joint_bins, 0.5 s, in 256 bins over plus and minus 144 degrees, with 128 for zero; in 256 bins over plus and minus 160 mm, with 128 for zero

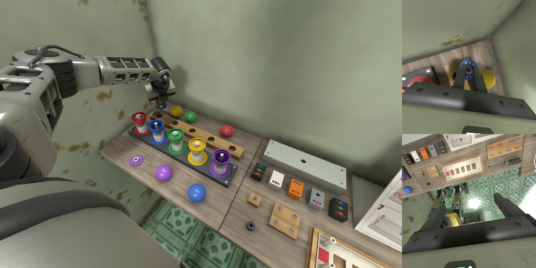R joints 13 124 20 122 -44 97 -143, 265 -305 1211, 0 0 -100, 0 -100 0, 110. L joints 79 62 -97 71 -116 67 -100, 520 529 890, 20 37 -91, 88 -47 0, 16. Torso joints 443. Base. Head 33 46. Camera 107 44 1317, 58 38 -72, 55 -84 0

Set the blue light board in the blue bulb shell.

128 128 128 128 128 128 128 255 131 139 129 155 125 141 143 26 128 128 128 128 128 128
